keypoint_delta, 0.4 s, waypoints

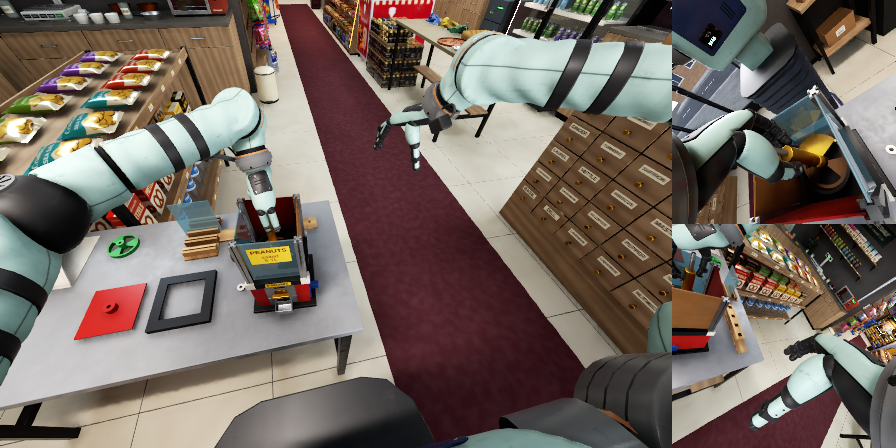R 127 287 437, 0 100 0, -66 0 75, 81, tips 13 -10 103, 18 89 104, 3 90 105. L -140 391 347, -5 99 13, -45 -14 88, 26, tips 13 -20 104, 18 -58 105, 4 -59 105. Base. Head -12 45. Camera 668, 1 76 66, 100 -1 0

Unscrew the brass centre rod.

R499500500t500500500 L501501499499500497494499504t500497500i500503500m500503500 B500500500 E501500
